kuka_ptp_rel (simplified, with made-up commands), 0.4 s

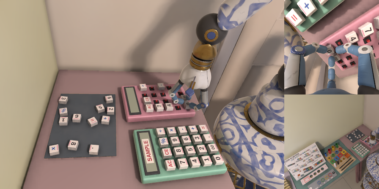R joints -26 5 -44 143 6 34 36, 313 -75 47, -1 0 -100, 52 -86 0, 24, tips 0 -20 133, 17 10 132, -18 10 133. Torso joints 516. Base. Camera 561 385 505, -16 -73 -67, -99 11 11

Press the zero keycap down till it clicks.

PTP_REL {A1 -0.11, A2 -1.12, A3 -0.30, A4 1.04, A5 -1.35, A6 -0.27, A7 0.89}
GRIP(9.9)
SET_thumb({thumb_x 0.0, thumb_y 2.7, thumb_z 0.2})
SET_index({index_x -3.0, index_y -1.5, index_z 0.2})
SET_middle({middle_x 4.2, middle_y -2.9, middle_z 0.0})
